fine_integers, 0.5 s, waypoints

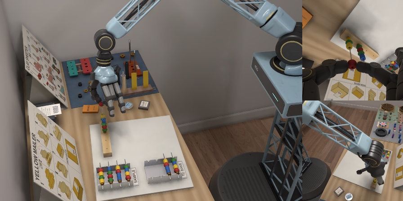R 849 -62 161, 13 28 -95, -64 76 14, 14, tips 0 -21 158, 30 99 175, 0 17 160, -30 95 177. Camera 841 1237 1228, -12 -76 -63, -99 16 0
84948,-6202,16051,-9649,27420,3259,1400,0,-2054,15809,3034,9938,17491,0,1677,15990,-3034,9464,17655

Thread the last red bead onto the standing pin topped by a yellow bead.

84866,-6153,11180,-9656,27377,3193,0,0,-1753,15709,3034,9919,17502,0,1177,15789,-3034,9425,17672
